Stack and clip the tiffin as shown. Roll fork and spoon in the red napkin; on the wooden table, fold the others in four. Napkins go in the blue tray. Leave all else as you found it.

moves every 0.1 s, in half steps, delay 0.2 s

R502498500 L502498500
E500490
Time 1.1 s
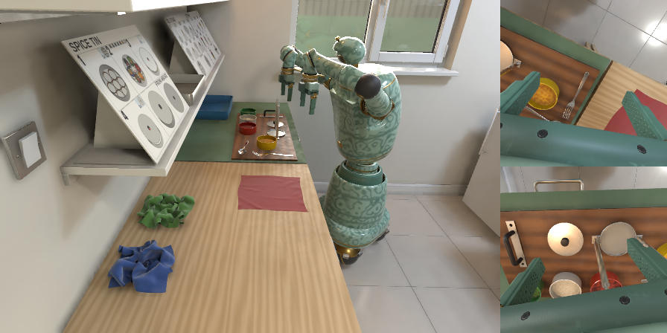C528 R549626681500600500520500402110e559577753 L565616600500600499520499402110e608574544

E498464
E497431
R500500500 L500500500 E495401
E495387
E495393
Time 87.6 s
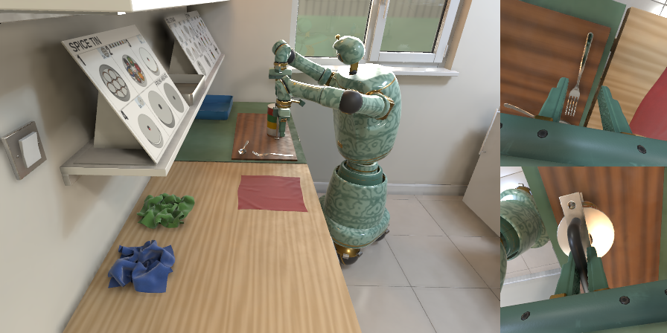C528 R536616659500600500400500501011e552577727 L537642590500600500502500400041e595589547

R502500500
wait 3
R502500502
R502502502
R502504500
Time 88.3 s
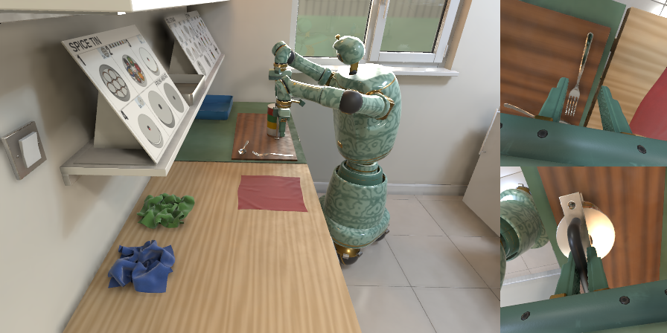C528 R536617659500600500400500501011e552577728 L537642590500600500502500400041e595589547

R502506500
R502506500500498500500
R502506500
R502504500
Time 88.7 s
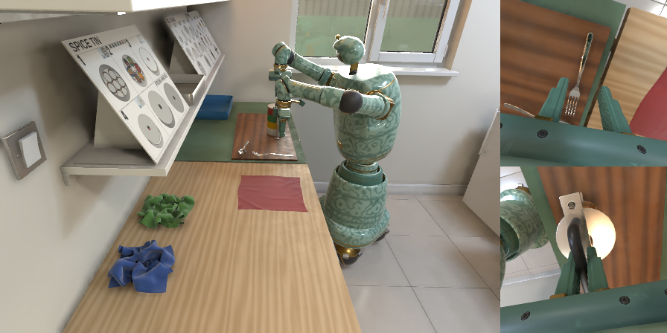C528 R537619659500600500400500501011e551578728 L537642590500600500502500400041e595589547

R502504500
R502504500
R500504500
R500502500
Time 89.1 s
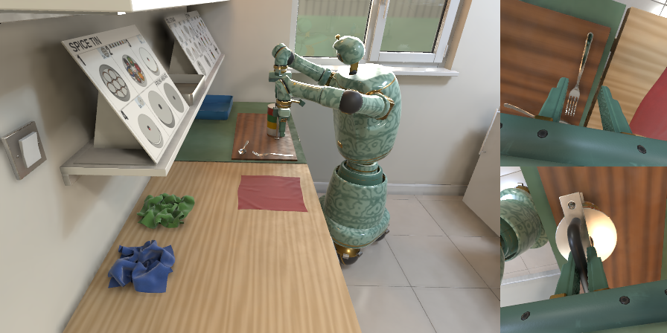C528 R537620659500600500400500500011e551579728 L537642590500600500502500400041e595589547

R502504502
R502504502
R502504500
R502504500
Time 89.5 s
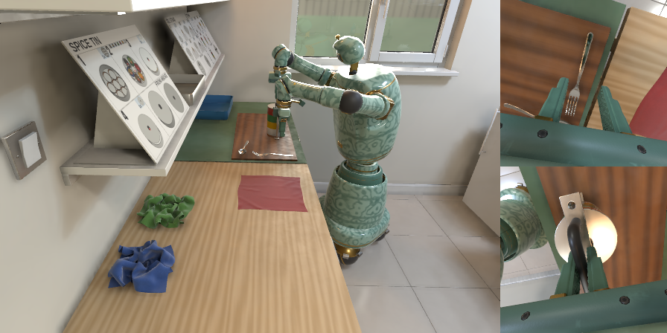C528 R537621659500600500400500500011e551580728 L537642590500600500502500400041e595589547

R502504500
hold
R502502500
R502504500
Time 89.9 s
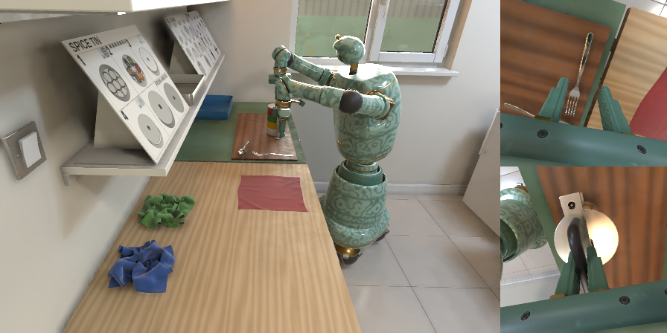C528 R537622659500600500400500500011e551580728 L537642590500600500502500400041e595589547

R500504500
R500504500
R500506500
hold
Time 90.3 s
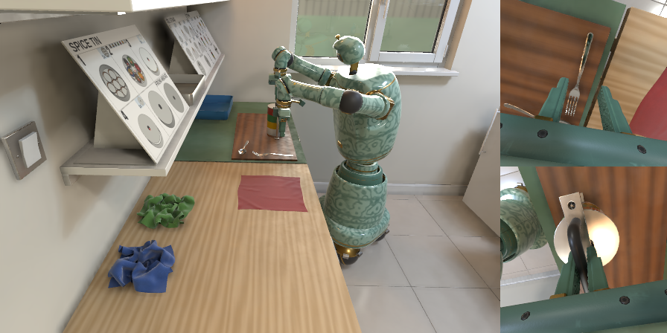C528 R537623659500600500400500500011e550581728 L537642590500600500502500400041e595589547

R502504502
hold
hold
R502506500
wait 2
R502508500
R502510502
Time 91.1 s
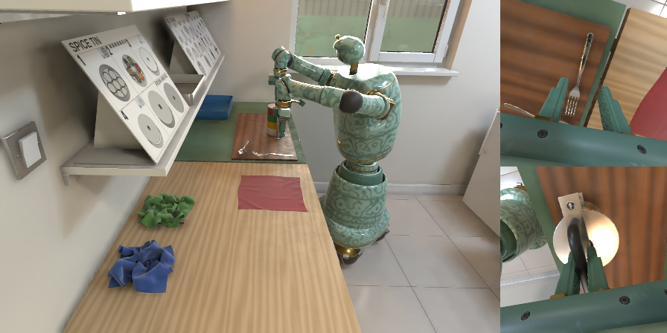C528 R537623659500600500400500500011e550581728 L538642590500600500502500400041e595589547

hold
R502512500
hold
R500514500
R500516502
hold
R500518502
hold
R502518502
R502518502
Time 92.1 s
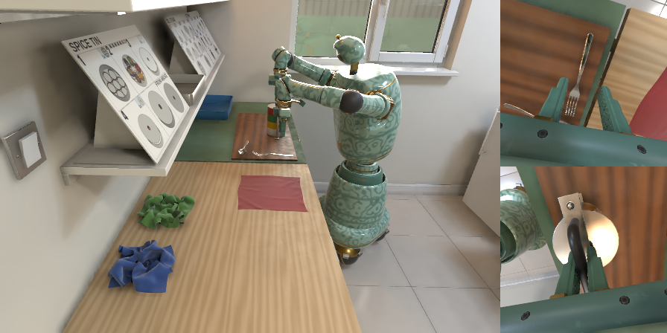C528 R536624659499600499400499500011e550581729 L538642590500600500502500400041e595589547

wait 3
R502516502
R502514502
R502510502
R502508502
R502506502
R502502502
R502500502
R502496502
R502494502
hold
R502492502
hold
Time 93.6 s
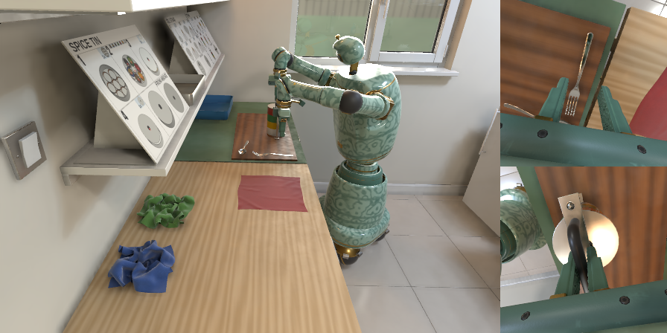C528 R536624659500600500400500500011e550581729 L537642590500600500502500400041e595589547

hold
R504494500
R504498500500500500510
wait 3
R500500500502500500513
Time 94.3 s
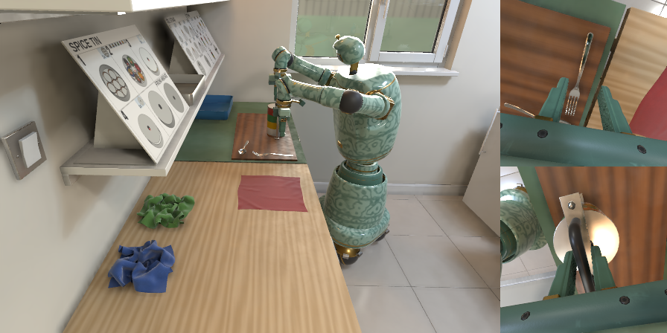C528 R537623659500600499400500500021e550581729 L537642590500600500502500400041e595589547

hold
hold
hold
hold
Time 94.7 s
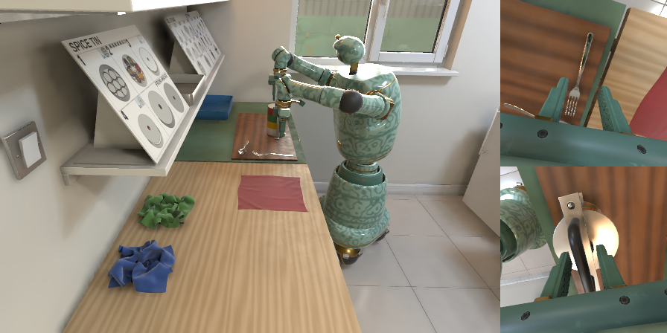C528 R536623659500600500400500500034e550581728 L537642590500600500502500400041e595589547

R502494502
R502484502
R502472500
R502462500
R502450500
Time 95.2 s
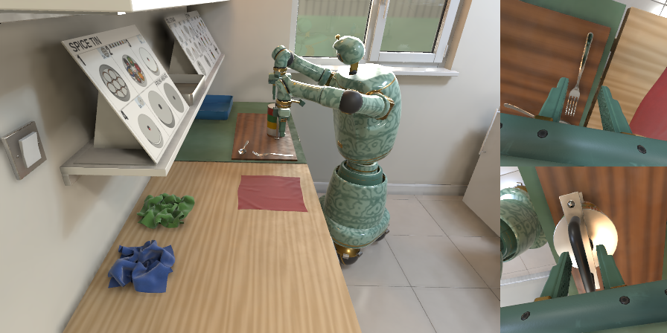C528 R536619659500600500400500500034e551579728 L537642590500600500502500400041e595589547

R504446500
R504448500
R502456500
R502468500
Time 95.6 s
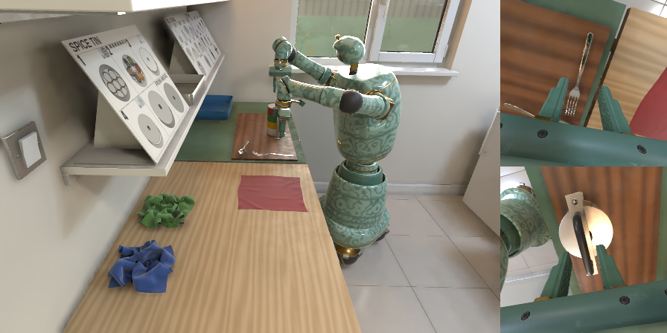C528 R537610659500600500400500500034e554572726 L537642590500600500502500400041e595589547

R502478502
R500488502498500500500
hold
hold
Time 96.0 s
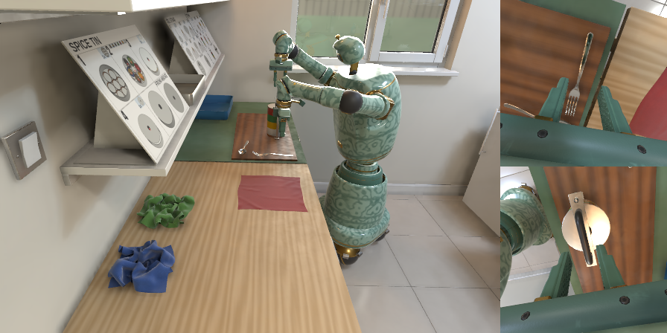C528 R536605659500600500400500500034e556569726 L537642590500600500502500400041e595589547

hold
hold
B501504499
B502511498
B503518496
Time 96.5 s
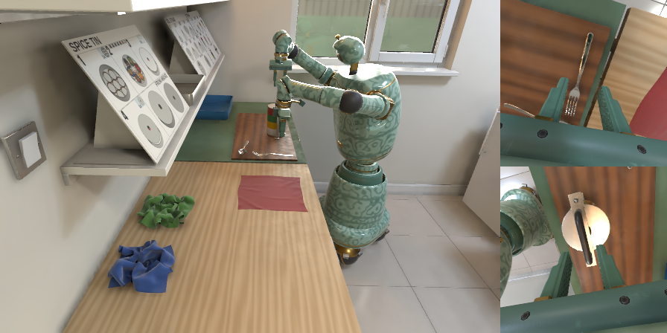C528 R536605659500600500400500500034e556569725 L537642590500600500502500400041e595589547

B505526494
B506533493
B507540491
B509547490
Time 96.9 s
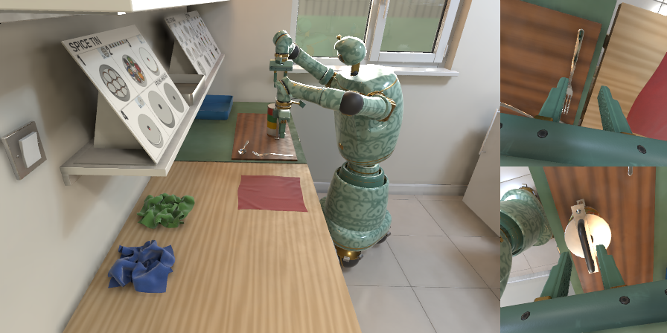C528 R536605650500600499400500502034e557569717 L536642582500600500501500400041e593589537

B510553489
B511557488
B512562487
R502498500 B512566486
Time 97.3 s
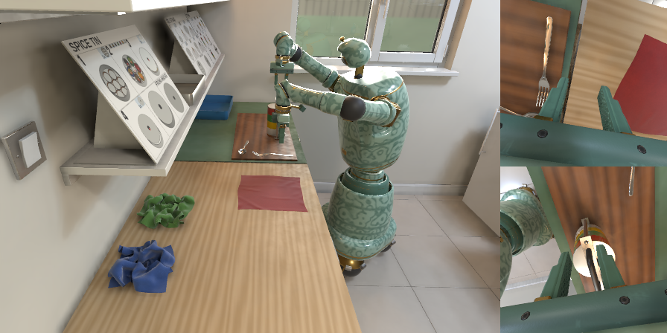C528 R536605632500600500400500505034e559569698 L534642563500600500497500400041e589589517

B513568485
B514571484
B514573484
B513572485
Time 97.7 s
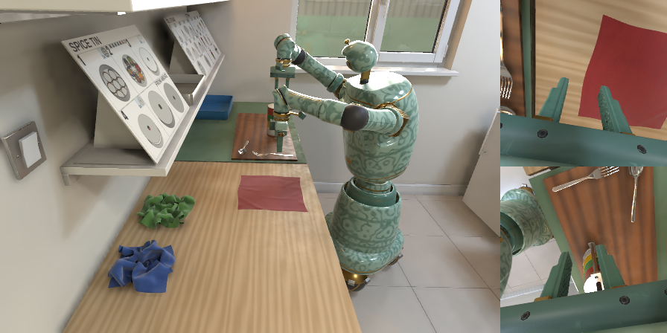C528 R535605612500600500400500509034e560569673 L530642543500600500494500400041e583589492

B514572485
B514570485
B513568485
B512565486
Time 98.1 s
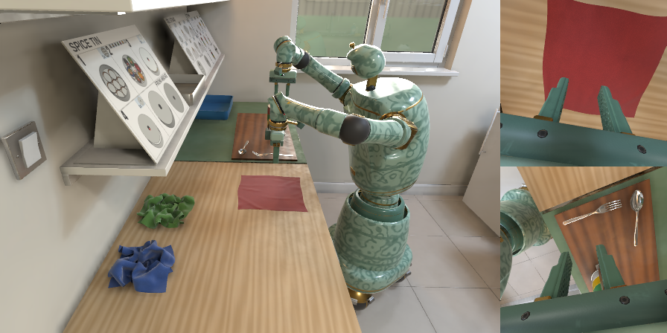C528 R532605583500600500401500514034e561569647 L524642516500600500488500401041e575589465

B511560487
B510555488
B509550489
B509544491
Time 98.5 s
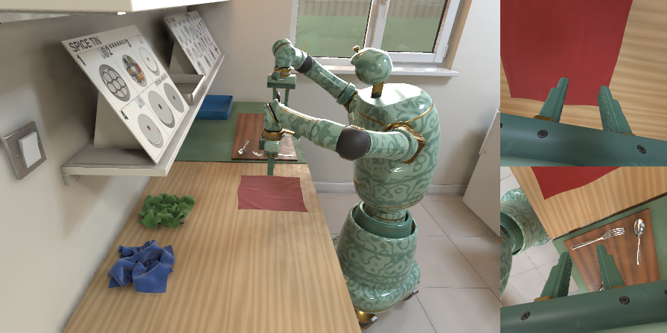C528 R530605565500600500402500518034e560569625 L519642497500600500485500401041e567589442

B507537493
B505530494
B504523495
B503515497
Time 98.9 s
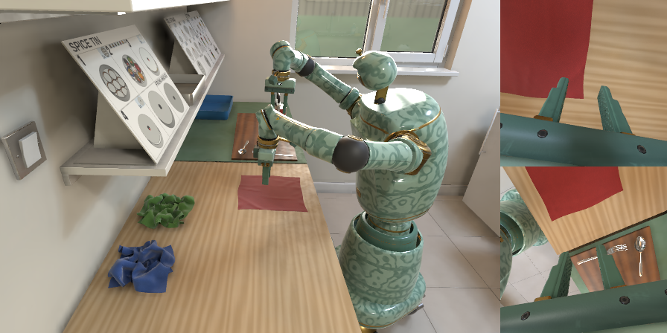C528 R527605550500600500402500520034e560569611 L515642483501600500483500402041e562589428

B502507498
hold
hold
hold
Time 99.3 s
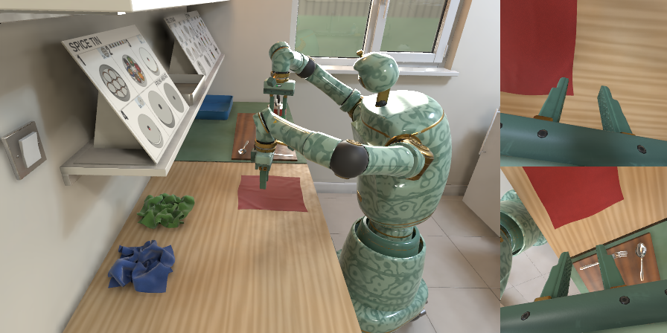C528 R526605546500600500402500521034e559569608 L513642479501600500482500402041e561589425

hold
hold
hold
E504504
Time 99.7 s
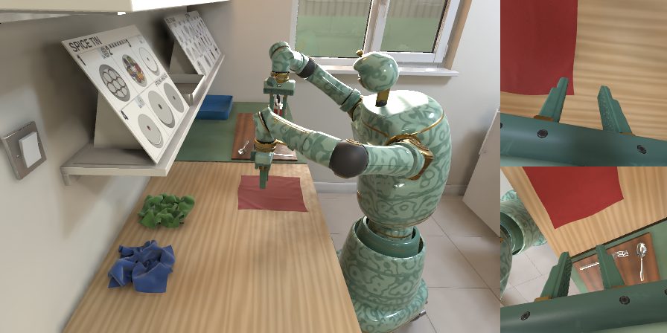C528 R526605546500600500402500521034e559569608 L513642479500600500482500402041e561589425

E521519
E541537
E549544
E538534
